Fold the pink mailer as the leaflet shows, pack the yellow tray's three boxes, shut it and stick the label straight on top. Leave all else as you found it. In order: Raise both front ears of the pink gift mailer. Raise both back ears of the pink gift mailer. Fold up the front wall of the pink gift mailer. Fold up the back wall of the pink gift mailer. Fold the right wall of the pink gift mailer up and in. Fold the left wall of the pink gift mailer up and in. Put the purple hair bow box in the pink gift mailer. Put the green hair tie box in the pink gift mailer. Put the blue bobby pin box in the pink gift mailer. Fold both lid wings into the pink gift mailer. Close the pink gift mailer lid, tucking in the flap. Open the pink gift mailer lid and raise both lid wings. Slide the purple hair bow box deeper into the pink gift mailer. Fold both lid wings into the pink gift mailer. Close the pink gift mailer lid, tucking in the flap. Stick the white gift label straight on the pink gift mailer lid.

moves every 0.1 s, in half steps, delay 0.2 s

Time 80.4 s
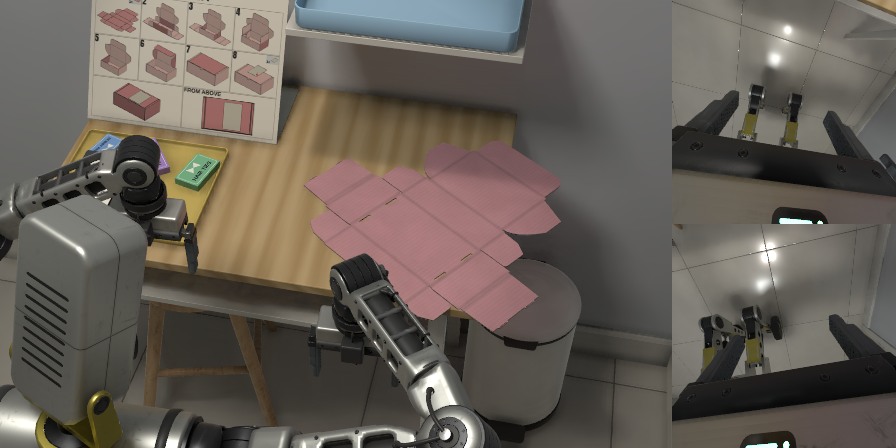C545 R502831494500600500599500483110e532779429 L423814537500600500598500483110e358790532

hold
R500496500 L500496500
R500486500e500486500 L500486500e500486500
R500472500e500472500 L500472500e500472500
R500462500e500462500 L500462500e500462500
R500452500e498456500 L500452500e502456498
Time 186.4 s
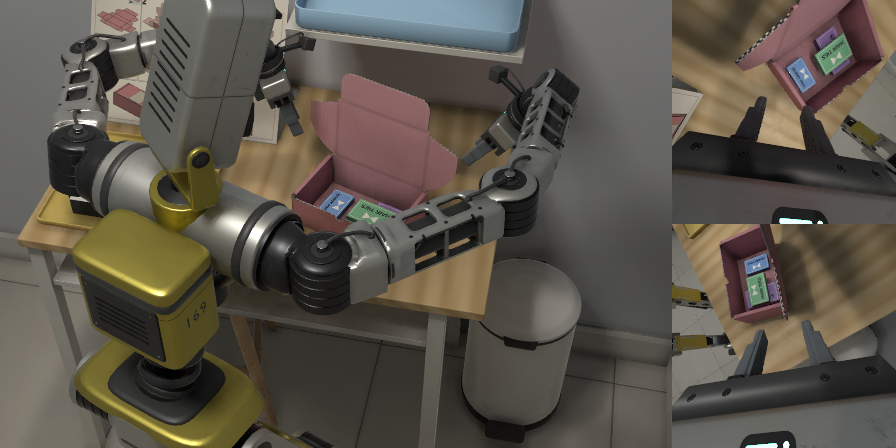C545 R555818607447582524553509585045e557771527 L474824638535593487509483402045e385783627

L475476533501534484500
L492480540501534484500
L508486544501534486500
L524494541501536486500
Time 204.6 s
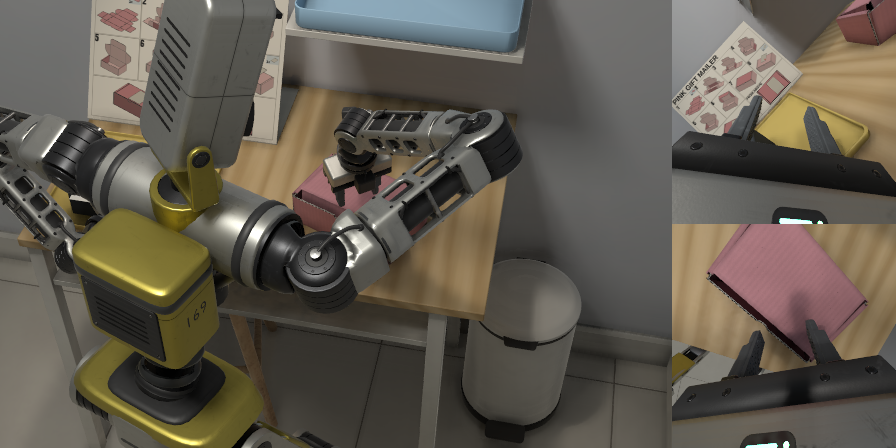C545 R505836599501594533595489530055e550752534 L416841612556510582548577458055e339791597

R516498493512534509500 L567490515473492475500
R516500493513532511500 L567490515473492475500
R518502493513532511500 L569490515473494473500e543536524
R518502495513534511500e513516481 L569490515473494473500
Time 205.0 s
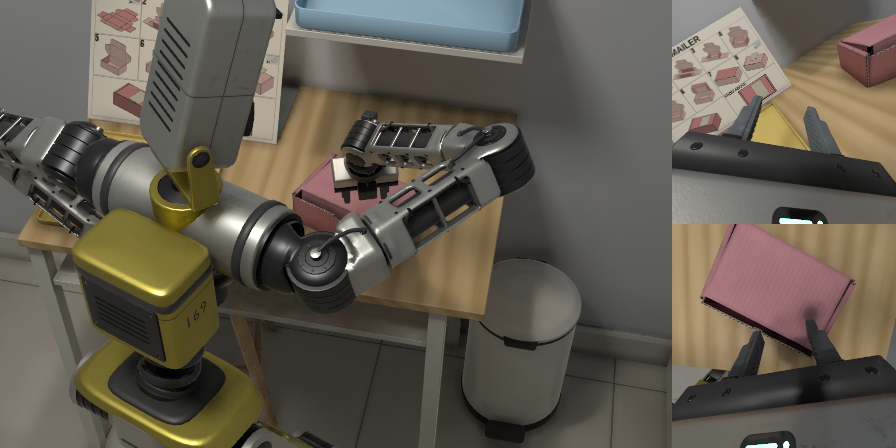C545 R508835598503591542600495504055e554755529 L431839616554515583564557448055e346799601

R516504495512534509500e513516483 L569490515473492475500
R516504493512534509500e511520485 L567492515475492475500
R518504493513534511500e511522481 L567492513473492477500
R518504493513534511500e511522481 L558496507469494487500
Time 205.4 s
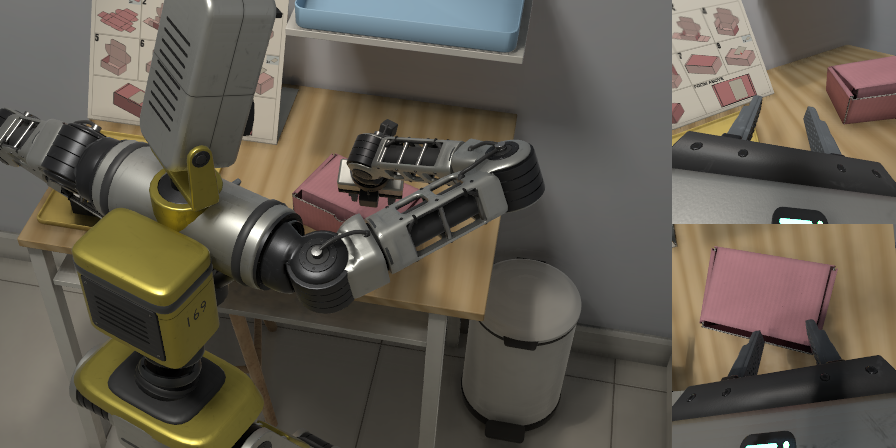C545 R512836597507587549598504479055e557759525 L446837619553521582576532443055e357807606

R518504493512534509500 L550500500466498497500
R518504491514534509500 L546502496464500504500
R518504493512530509500 L546502494462500506500
R510504496508518506500 L546502494462498506500
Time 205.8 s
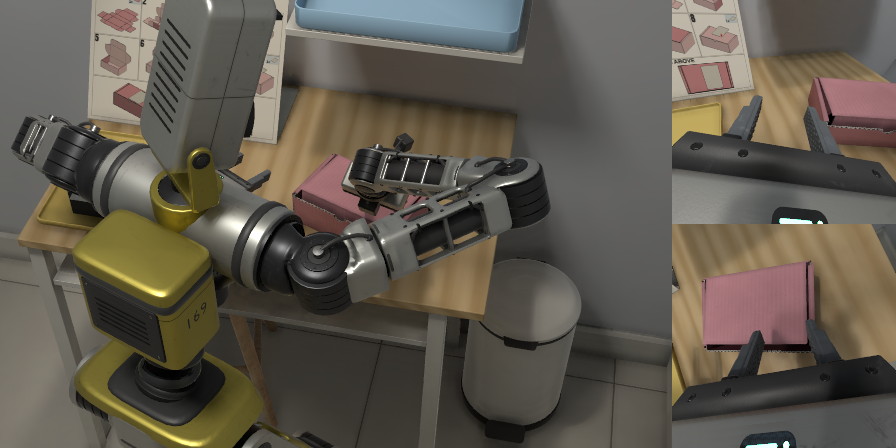C545 R515836595512583554590514458055e559763522 L457836621552533579580514442055e364811609

L546504494462498506500
R500500500500502500500 L546504492462498504500e551496518
L546502492462498504500
L546500492462498506500
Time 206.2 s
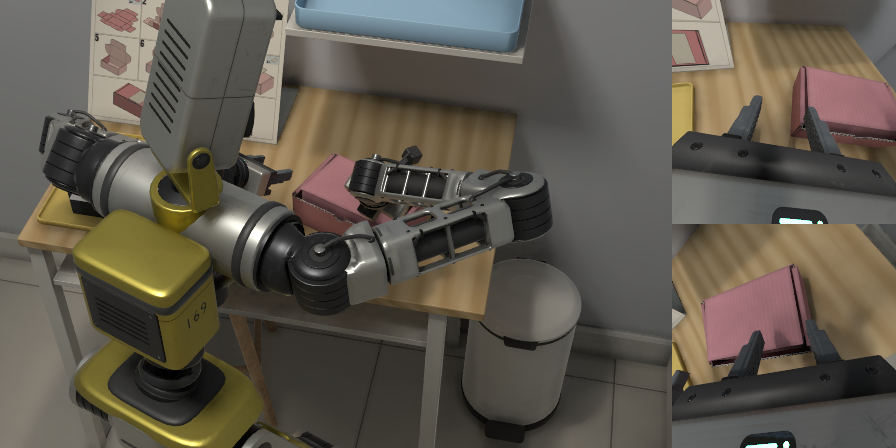C545 R517837594517580557582521447055e560766520 L469837620549558565581498441055e378811614

L544500492464500506500
L542500492466500503500
L536500492470498503500
L522500495482498501500
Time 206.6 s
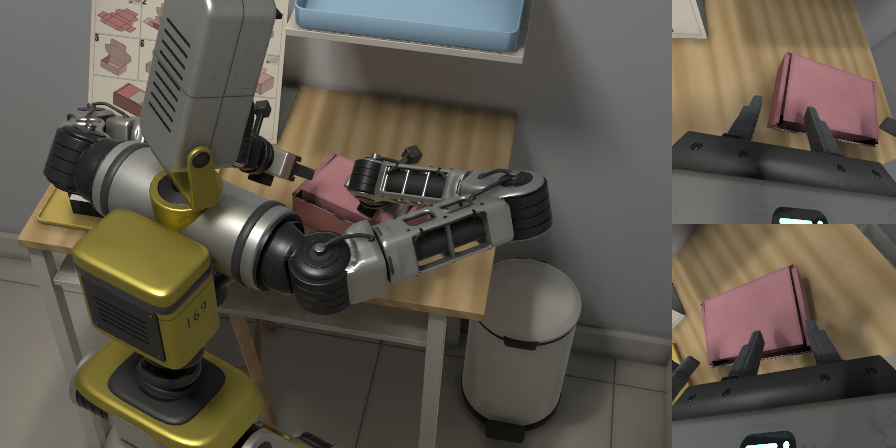C545 R517837594517580557582521446055e560766520 L478837618546575547582485444055e388811617

L508500498494500500500
hold
hold
hold
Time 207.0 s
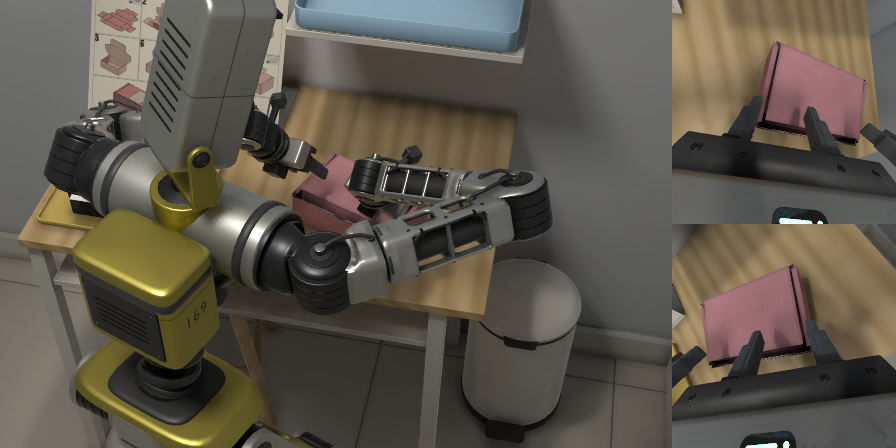C545 R517837594517580557582520446055e560766520 L482837617545580539582479447055e391811617

hold
L498500498
hold
hold
hold
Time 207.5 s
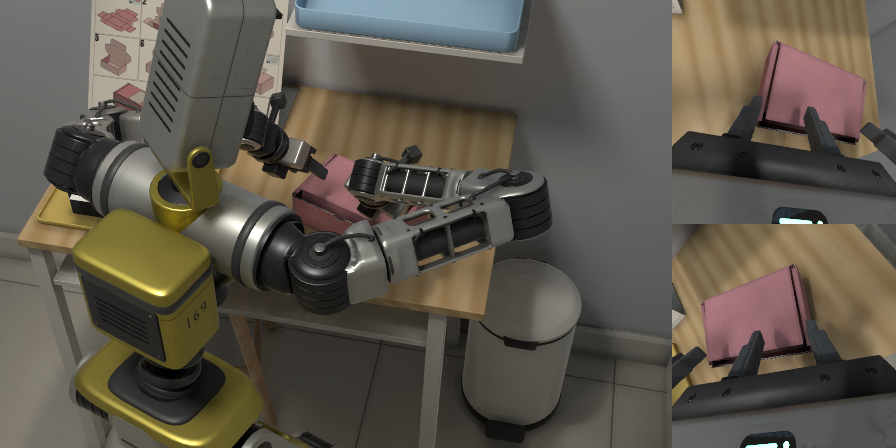C545 R517837594517580557582521446055e560766520 L482837617545580539582479447055e391811617

R498526500 L502526498
R496550502 L506550496
R496548504 L508546496
R494528504 L506526496
R490512504e495502514 L508512494
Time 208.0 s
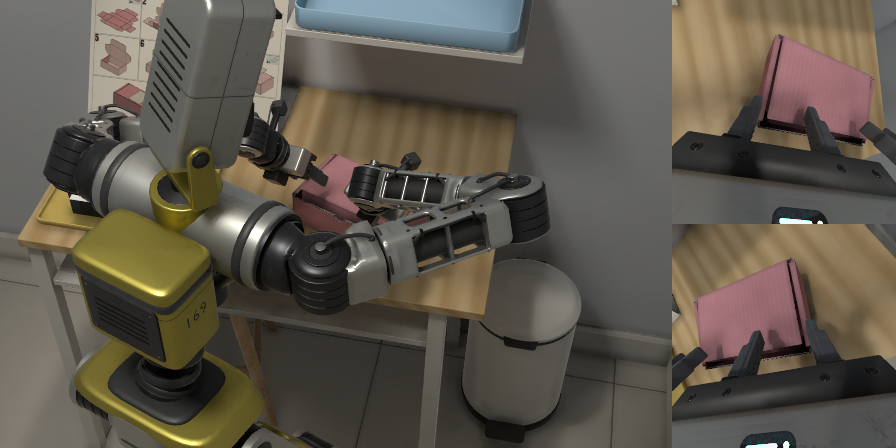C545 R517843595517580557582520446055e559772522 L483844617545580539582480447055e390814615

R488506505 L510506494
R486504507 L512504493
R488506507 L510504494
R490506504 L508504494
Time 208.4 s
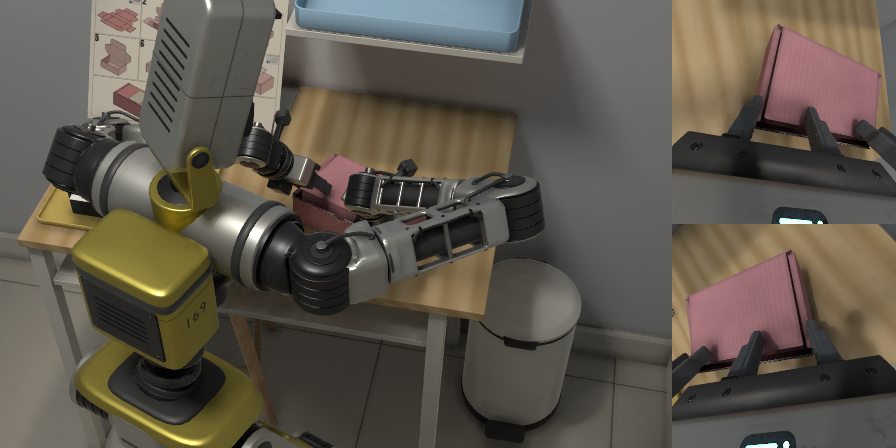C545 R516845596518580557582520446055e559772525 L484845616545580540582480447055e392815615

hold
R494502502496498506500 L506500496494502500500
R496498504492498508500 L506496496490502502500e506488508
R496490504490498510500 L508488498486502505500
